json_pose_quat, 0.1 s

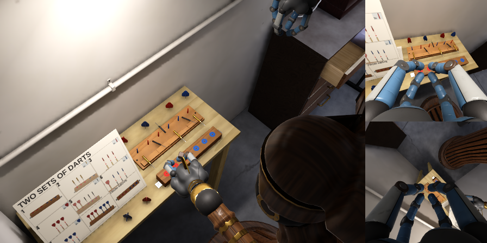R 464 -358 549, 0 0 -100, 0 100 0, 22, tips 0 -21 179, 20 0 179, 0 20 179, -20 0 179. L 462 136 201, 74 -28 -61, 23 -75 62, 22, tips 0 21 179, 20 0 178, 0 -21 179, -20 0 178. Base. Camera 46 576 1431, 37 -40 -84, -70 -71 3
{"right": {"position": [0.464, -0.358, 0.549], "rotation": [0.001, 0.000, -1.000, -0.001], "gripper": 0.022, "thumb": [0.000, -0.021, 0.179], "index": [0.020, 0.000, 0.179], "middle": [0.000, 0.020, 0.179], "ring": [-0.020, 0.000, 0.179]}, "left": {"position": [0.462, 0.136, 0.201], "rotation": [0.260, 0.864, 0.240, 0.358], "gripper": 0.022, "thumb": [0.000, 0.021, 0.179], "index": [0.020, 0.000, 0.178], "middle": [0.000, -0.021, 0.179], "ring": [-0.020, 0.000, 0.178]}, "base": [0.000, 0.000, 0.000]}

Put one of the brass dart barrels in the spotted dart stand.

{"right": {"position": [0.465, -0.358, 0.549], "gripper": 0.021, "thumb": [0.000, -0.020, 0.179], "middle": [0.000, 0.021, 0.179]}, "left": {"position": [0.465, 0.134, 0.203], "rotation": [0.281, 0.856, 0.253, 0.352], "index": [0.021, 0.000, 0.179], "middle": [0.000, -0.020, 0.179], "ring": [-0.021, 0.000, 0.179]}, "base": [0.000, 0.000, -0.001]}
